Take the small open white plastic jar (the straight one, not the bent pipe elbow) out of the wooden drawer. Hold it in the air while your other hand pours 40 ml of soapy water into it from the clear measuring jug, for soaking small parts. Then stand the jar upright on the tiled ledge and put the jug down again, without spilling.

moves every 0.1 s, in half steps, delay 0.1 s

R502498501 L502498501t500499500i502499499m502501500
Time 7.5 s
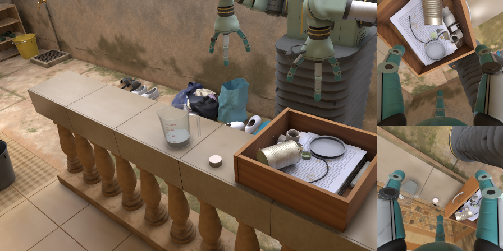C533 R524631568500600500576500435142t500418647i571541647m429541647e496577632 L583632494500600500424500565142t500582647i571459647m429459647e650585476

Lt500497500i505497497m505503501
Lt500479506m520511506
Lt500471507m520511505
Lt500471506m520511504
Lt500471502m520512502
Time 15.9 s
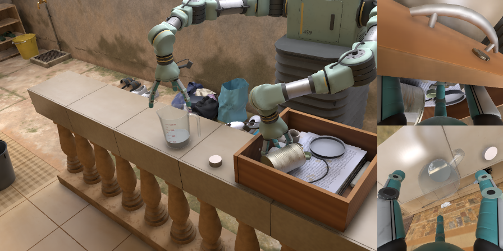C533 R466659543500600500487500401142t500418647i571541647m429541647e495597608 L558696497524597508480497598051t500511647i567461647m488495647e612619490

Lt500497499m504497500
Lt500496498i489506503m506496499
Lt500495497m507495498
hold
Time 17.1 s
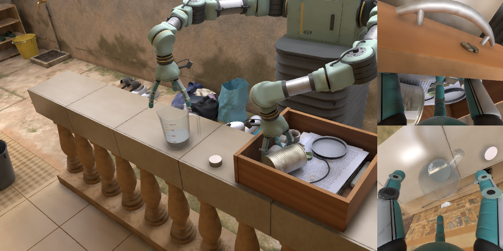C533 R466659543500600500487500401142t500418647i571541647m429541647e495597608 L560694498525597505493497600051t500509646i567460647m489493647e613617489

L510476510502520501500
L508466514500518500500
L509456516500516500500
L509446516500512500500
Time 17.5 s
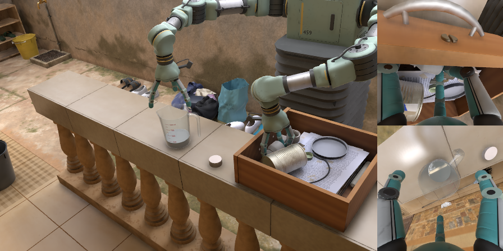C533 R466659543500600500487500401142t500418647i571541647m429541647e495597608 L561690500525597502503497600051t500509646i567460647m489493647e614613488

L510434515500510500500
L510422510e506458494
L509406505500504500500
L505394503500498500500
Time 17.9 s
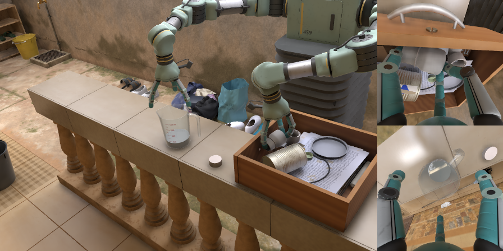C533 R466659543500600500487500401142t500418647i571541647m429541647e495597608 L562678501525597501508497600051t500509646i567461647m489493647e615606487

L489394512499482502500
L472410526499458502500
L451444540498432504500
L437478550497410505500
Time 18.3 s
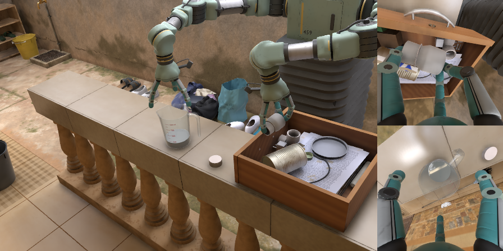C533 R466659543500600500487500401142t500418647i571541647m429541647e495597608 L558663505523597505489497599051t500509646i567461647m489493647e613597488

L429500555494400506500
L427510558494394506500
L426510560494394506500e456554531
L425510562496394507500e459556534
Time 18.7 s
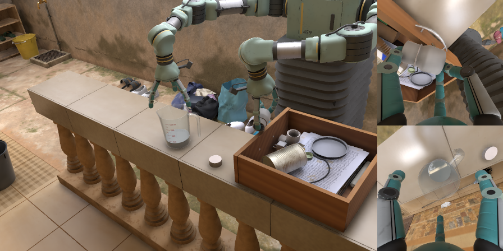C533 R466659543500600500487500401142t500418647i571541647m429541647e495597608 L545664514515598513436499577051t500509646i567461647m489493647e606603493

L422508572497394505500e451556544
L419506581498392504500
L415504590499392502500
L415508593500394500500
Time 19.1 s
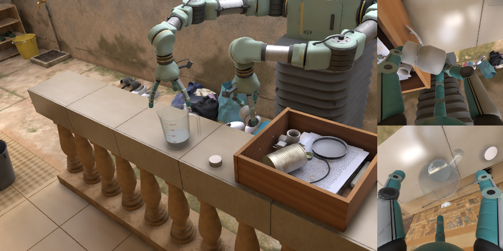C533 R466659543500600500487500401142t500418647i571541647m429541647e495596608 L531665527503598517403498525051t500509646i567461647m489493647e598612501

L421518587500402500500
L433532577500414500500
L451560557499434502500
L467584539499454502500
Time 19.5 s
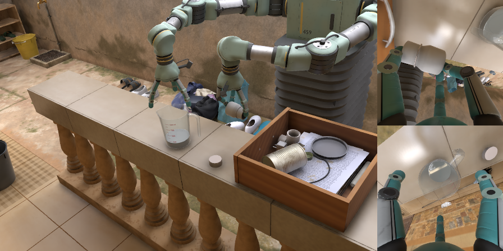C533 R466659543500600500487500401142t500418647i571541647m429541647e495597608 L518671540495598516403499474051t500509646i567461647m489493647e590618512

L479602525499470502500
L484604521499478502500
L489590517500482500500
L492570514500486500500
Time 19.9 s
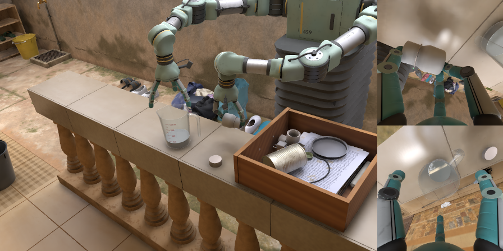C533 R466659543500600500487500401142t500418647i571541647m429541647e495597607 L514688544492599515409499459051t500509646i567461647m489493647e588629519

L498540508
L500518504499496502500
hold
hold
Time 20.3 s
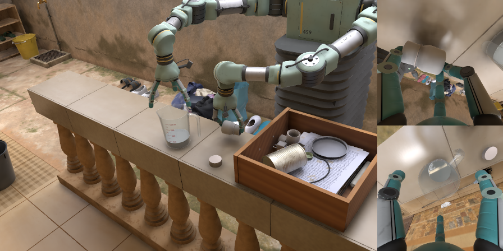C533 R466659543500600500487500401142t500418647i571541647m429541647e495597607 L514694545491599515410499456051t500509646i567461647m489493647e588632521

hold
L501510503e497514514
L500522504
L499530506
L499526506
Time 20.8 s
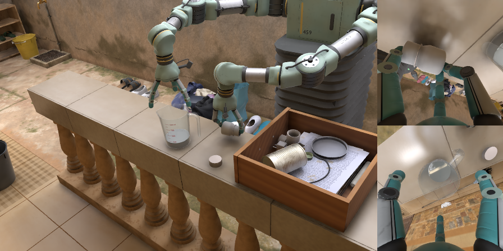C533 R466659543500600500487500401142t500418647i571541647m429541647e495597607 L513696546491599515410499456051t500509646i567461647m489493647e588635523

hold
hold
hold
hold
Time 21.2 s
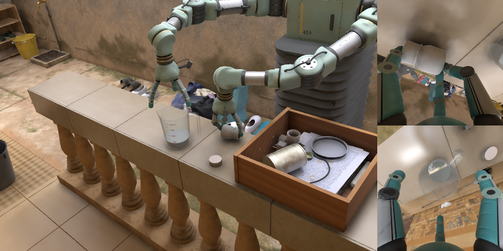C533 R466659543500600500487500401142t500418647i571541647m429541647e495597607 L513699546491599515410498456051t500509646i567461647m489493647e588636524

L503498499t500506499i500500501m495497500
hold
Lt500516505i499500500
Lt500515504m495497499
Lt500516504m497498500
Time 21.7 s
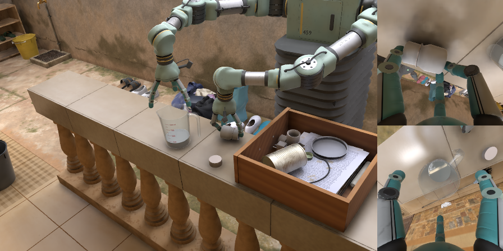C533 R466659543500600500487500401142t500418647i571541647m429541647e495597607 L513699546491599515410498456062t500521648i567460647m485490647e587636524

Lt500516503m498499500
Lt500516502m499500500
Lt500514501
Lt500511499
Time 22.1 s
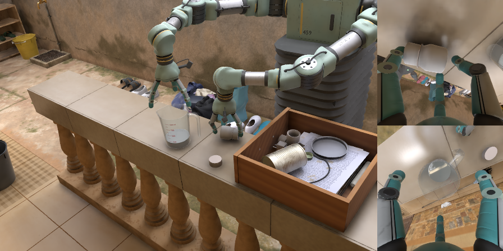C533 R466659543500600500487500401142t500418647i571541647m429541647e495597607 L512699546491599515410498456077t500541652i566460647m482489647e587636524

Lt500511499
Lt500511498
Lt500511498
Lt500511497
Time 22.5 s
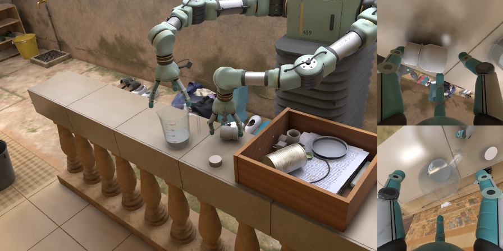C533 R466659543500600500487500401142t500418647i571541647m429541647e495597607 L512699546491599515410498456086t500555651i566460647m482489647e587636524

Lt500511497
R504504502 L507488499t500510497
R504520500 L515472497
R506536501 L519448494499506502500
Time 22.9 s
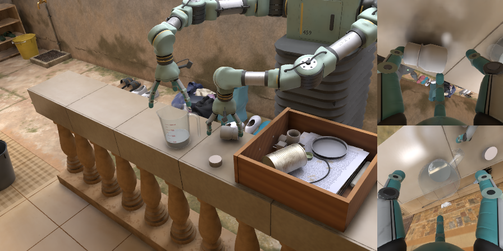C533 R466660543500600500487500401142t500418647i571541647m429541647e495597607 L513698546491599515410498456095t500568647i566460647m482489647e588636523

R507548499 L517426493495514504500t500501500
R506552501 L511428492488532514500
R506548501 L508452493479556523500
R505544503 L507480492470576529500
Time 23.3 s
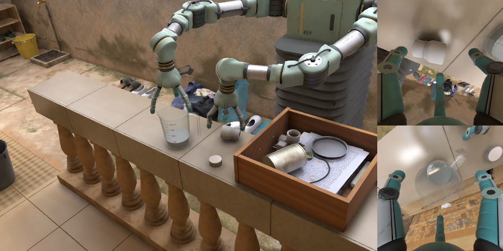C533 R466668543500600500487500401142t500418647i571541647m429541647e495602607 L515688545488599512406493466096t500570647i566460647m482489647e590630516

R504538500 L507496490464588533500
R504534500 L507502490463590535500e530508462
R503532499 L506502489462592536500
R504530500 L506502489464592537500
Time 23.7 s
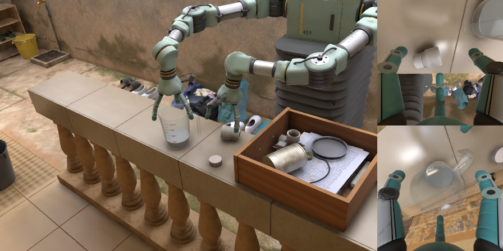C533 R467675543500600500487500401142t500418647i571541647m429541647e495606607 L515687543473596502405473517096t500570647i566460647m482489647e595630509

R504530502 L506502489464592537500
R504524502 L507502488465590536500
L508502486463590535500
L509502484463592535500
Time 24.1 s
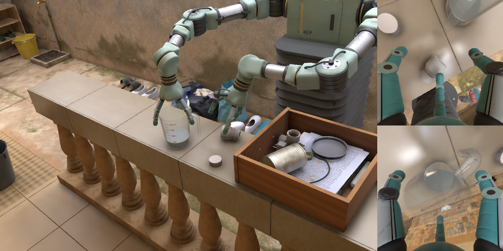C533 R467680543500600500487500401142t500418647i571541647m429541647e495609607 L515688541454589502436465568096t500570647i566460647m482489647e603631501

L509502484464592537500
L507502483464592537500
L507502483465592536500
L504500484466588534500
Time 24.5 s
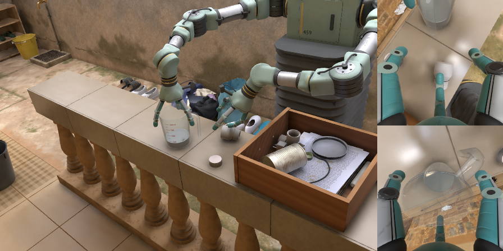C533 R467680543500600500487500401142t500418647i571541647m429541647e495609607 L515689538440579513487475596096t500570647i566460647m482489647e611632494

L504500484468582533500
L505498487473568529500
L504496488479554523500
L504496493485534515500
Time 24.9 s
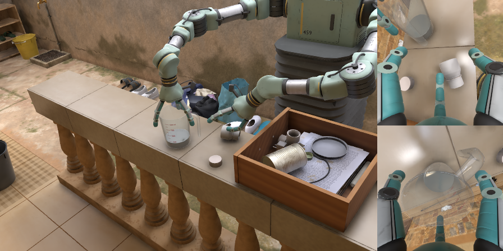C533 R467680543500600500487500401142t500418647i571541647m429541647e495609607 L515689536436571528534494594096t500570647i566460647m482489647e615629490

L502496496493518508500
hold
hold
L504498502
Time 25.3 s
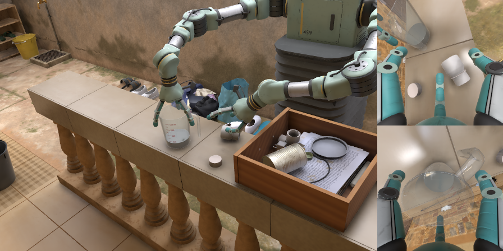C533 R467680543500600500487500401142t500418647i571541647m429541647e495609607 L515689535436569533545500589096t500570647i566460647m482489647e616628489

hold
hold
hold
L504498505
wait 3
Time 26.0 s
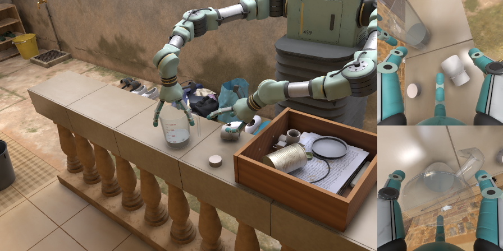C533 R467680543500600500487500401142t500418647i571541647m429541647e495609607 L515689536436569533545500589096t500570647i566460647m482489647e616628489

Li499502499
L504496502i489508503
hold
Li489507503
Li489507502
Li489507501
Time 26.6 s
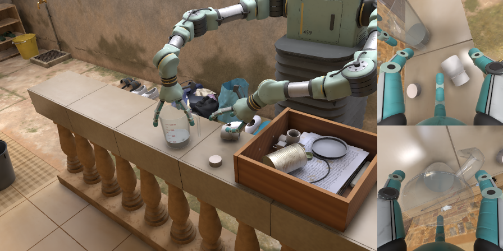C533 R467680543500600500487500401142t500418647i571541647m429541647e495609607 L515689536436569533545500589087t500570647i555468650m482489647e615628489

Li488506501
Li488506500
Li489506500
Li489507499
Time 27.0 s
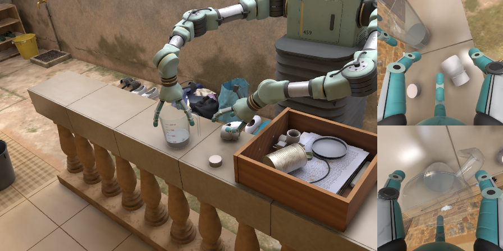C533 R467680543500600500487500401142t500418647i571541647m429541647e495609607 L515689536436569533545500589076t500570647i541476651m482489647e615628489

Li489507499
Li489506498
Li489506498
Li489506497
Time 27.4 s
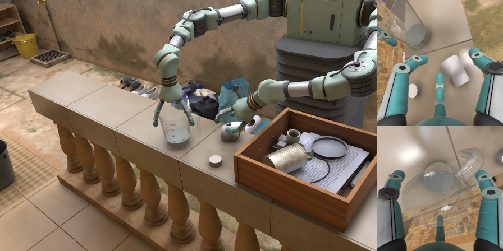C533 R467680543500600500487500401142t500418647i571541647m429541647e495609607 L515689536436569533545500589066t500570647i528484649m482489647e615628489

Rt500508500i493496500m507496500 L504504500498496499500t500499500i491505498
R505496503498498499500t500512500i490494500m510494500 L505514496498486499500
R507496504498496499500t500511500i490494500m510494500 L507528492498480499500
Rt500509499i491495499m509495499 L507540492500478500500
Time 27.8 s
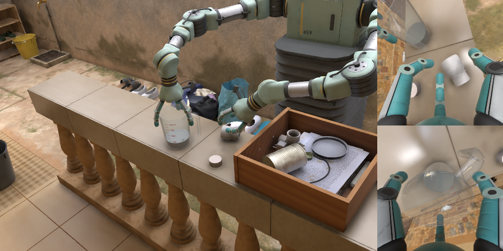C533 R467680543500600500488500401129t500428647i563536647m437536647e495609607 L516690535435570530541500591058t500569647i519489647m482489647e616630490

Rt500506500i491495500m509495500 L506548494500484500500
Rt500505500i490495500m498501500 L504548497
Rt500505500i490494500 L503542499
Rt500495500i501500500m499500500 L504536502
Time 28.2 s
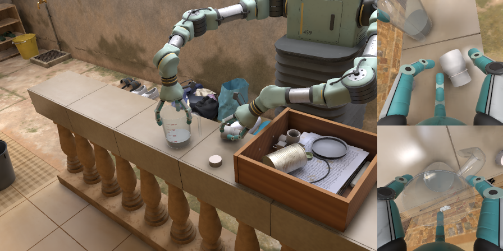C533 R467680543501600499489499401114t500434647i553531647m442534647e495609608 L516698534433570524533500594058t500569647i518489647m482489647e617637492

Rt500506502i489493501m516491501 L504524502
Rt500517501i477485498m530483499 L504514502
Rt500527500i466480494m537479496
Ri466480494
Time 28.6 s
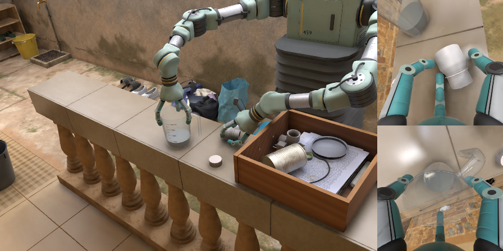C533 R467680543500600499489499401110t500436647i551530647m444533647e495609608 L516703534433570524533500594058t500569647i518489647m482489647e617640493

Rt500523500m535479496
hold
hold
hold
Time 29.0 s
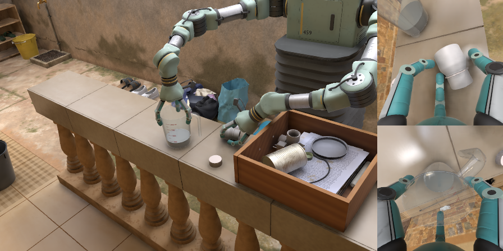C533 R467680543500600499489499401109t500436647i551530647m445533647e495609608 L516703534433570524533500594058t500569647i518489647m482489647e617640493

L503496499
hold
hold
L503496499
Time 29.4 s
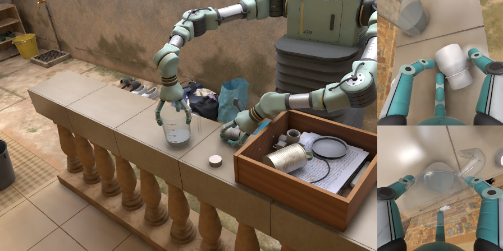C533 R467680543501600499489499401109t500436647i551530647m445533647e495609608 L516703534433570524533500594058t500569647i518489647m482489647e617640493

hold
hold
hold
Lt500486500i493504500m506504501
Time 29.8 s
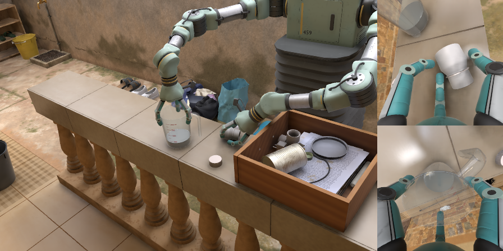C533 R467680543501600499489499401109t500436647i551530647m445533647e495609608 L516703534433570524533500594058t500569647i518489647m482489647e617639493

Lt500475501i494504501
Lt500475500i493504500m506504500
Lt500479500i493505499m506504499
Lt500477497i491509496m508506497
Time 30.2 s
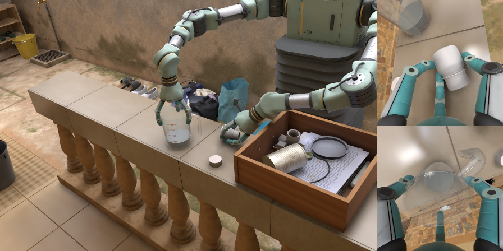C533 R467680543500600499489499401109t500436647i551530647m445533647e495609608 L516703534433570524533500594042t500551648i514488649m487490648e617639493

Lt500475496i492511496m508508498
Ri466481494 Lt500475495m507509497
Lt500475495m506510497
Lt500475494
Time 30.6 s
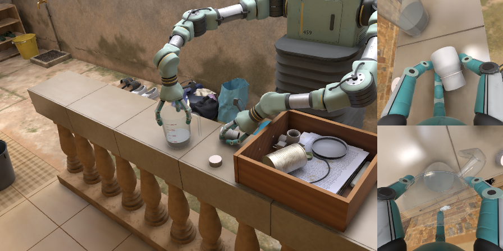C533 R467680543500600499489499401109t500436647i551531647m445533647e495609608 L516703534433570524533500594041t500547648i515486650m488488650e617639493

Lm505511496
hold
hold
R504478500 L504480502
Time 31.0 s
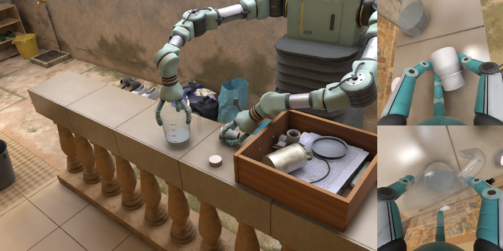C533 R467680543501600499489499401109t500437647i551531647m445533647e495609608 L516703534433570524533500594041t500546647i514484651m487487650e617639493

R504460500 L504460502
R504436500502496501500 L504430502500498500500
R504426500504488502500 L504416502504496497500
R510436499507468499500 L503416504519480485500
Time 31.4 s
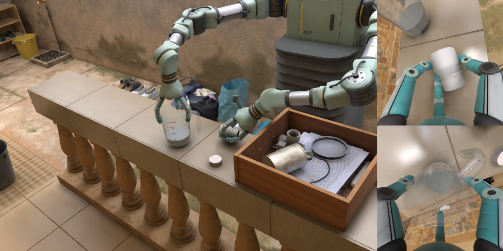C533 R467675543500600500490500400109t500437647i551531647m445533647e495605608 L516696534433570523533500594041t500546647i514484650m487487650e617634491

R514454496510448499500m536480496 L502430505539464471500
R517474493515430497500 L502446505557448458500
R519482494518420496500 L502460505564442453500
R520484493518416496500 L502466508565440451500
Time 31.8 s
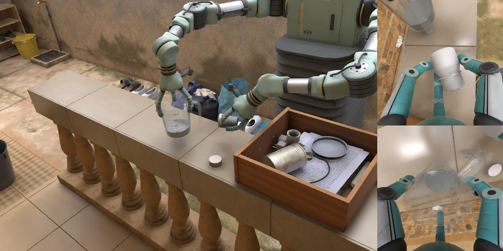C533 R469668542501600506520506402109t500437647i551531647m445533647e497600603 L516685534440575526510475596041t500546647i514484650m487487650e614628490

R522482494518416496500 L502468508565440451500
R521482495518416496500 L503468506565438451500
R522482496520414497500 L503470506565438451500
R521484495520414497500 L503476504562440452500
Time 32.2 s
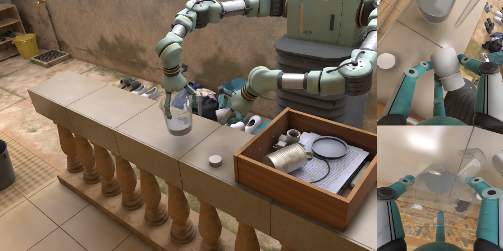C533 R471666541498599516564514424109t500437647i551531647m445533647e500596597 L516681535451579536467445576041t500546647i514484650m487487650e612628492

R522484494518414496500 L502480501560442453500
R522484494518414496500 L501486498554442454500
R521482495518414496500 L500490496550444454500
R522482496518414496500 L500492496547444455500
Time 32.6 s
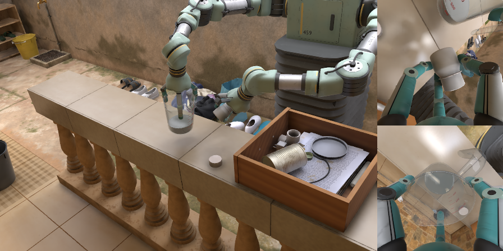C533 R474664540490597523592518466109t500437647i551531647m445533647e502592593 L516678536458577548430439538041t500546647i514484650m487487650e610629494

R522484496518416496500 L498494495546444457500
R522484496520416497500 L501494494546444457500
R522484496520416497500 L501496494547444455500
R522484496517414498500 L501496494547444455500
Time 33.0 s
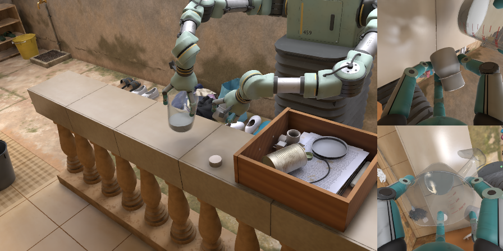C533 R477662540480594526597517516109t500437647i551531647m445533647e503588592 L515677535461574555410456497041t500546647i514484650m487487650e609631496

R522484496518416496500 L500496496547446455500
R522484498518416496500 L500494496543448458500
R520484497518418496500 L500494496543450459500
R520484497517422498500 L503496495534458466500
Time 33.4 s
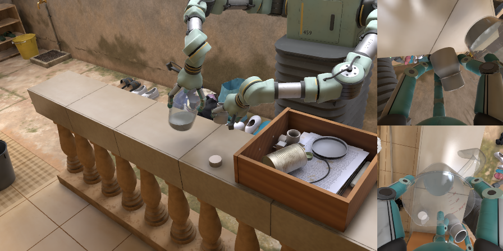C533 R480661539470592523578510562109t500437647i551531647m445533647e504584593 L515677534461568562410486460041t500546647i514484650m487487650e609634497

R520484497515428497500 L502496496525468475500
R517486498514432499500 L503496499515482485500
R517486498513436498500
R516488500514436499500
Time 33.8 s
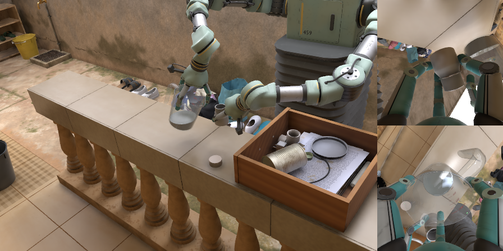C533 R482659538463591517546502589109t500437647i551531647m445533647e504580595 L514677533460564565418505444041t500546647i514484650m487487650e609635497

R517484498513440500500t501522500i465481494m537480496
R527482496516450513500 L504498500
R538480493517464527500
R545478493515478540500
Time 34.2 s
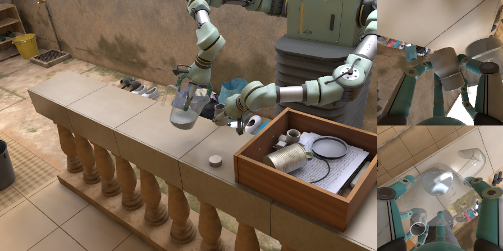C533 R484657538456589511514495599109t500437647i551531647m445533647e505576595 L514677534460564565418506443041t500546647i514484650m487487650e609635497

R545478493512490545500 L504496500
R540480494510498544500
R532484495508500541500
R526486498506502535500
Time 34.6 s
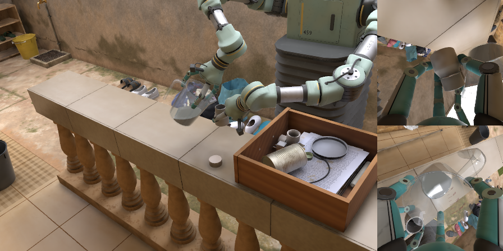C533 R490654536435575513509490599109t500437647i551531647m445533647e514571585 L515677533460564565418506443041t500546647i514484650m487487650e609635497

R522488498506500531500
R519490499505500525500
R514490499504500522500
R512492499503500520500
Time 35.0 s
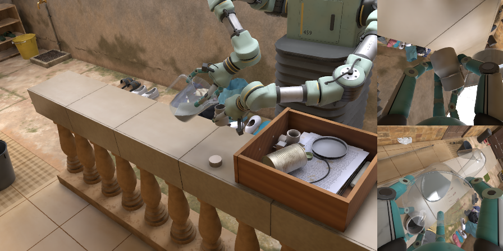C533 R493652536423562515511489599109t500437647i551531647m445533647e521570577 L514677533460564565418506444041t500546647i514484650m487487650e609635497

R511492501504500518500
R509492500504500514500
R509492500502500513500
R507492499501500510500
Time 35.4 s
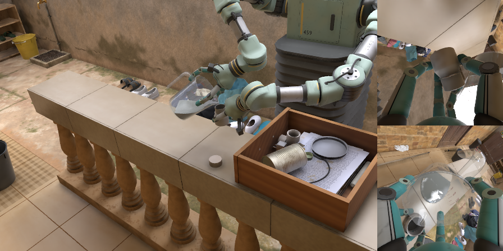C533 R494652536418555516512488599109t500437647i551531647m445533647e524570573 L514677533460564565418506444041t500546647i514484650m487487650e609635497

R507492499501500510500
R506492501501500510500
R506492501501500510500
R506492501501500510500
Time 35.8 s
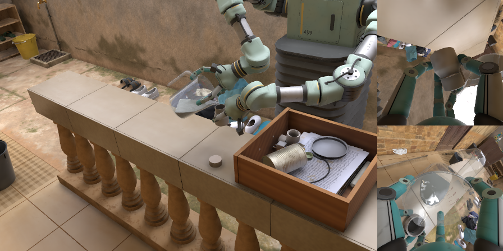C533 R495651535415550517513488598109t500437647i551531647m445533647e527570571 L515677533460564565418506443041t500546647i514484650m487487650e609635497

R506494501502500508500
hold
R504496502
hold
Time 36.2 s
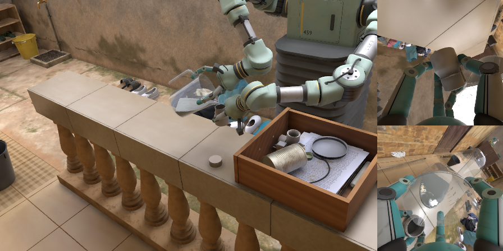C533 R495650535413547517513488598109t500437647i551531647m445533647e528570570 L515677533460564565418506443041t500546647i514484650m487487650e609635497

hold
hold
hold
R501496503
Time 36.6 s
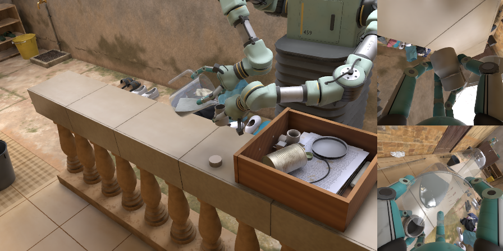C533 R495650535413547517513487598109t500437647i551531647m445533647e529570569 L515677533460564565418506443041t500546647i514484650m487487650e609635497

hold
hold
hold
hold
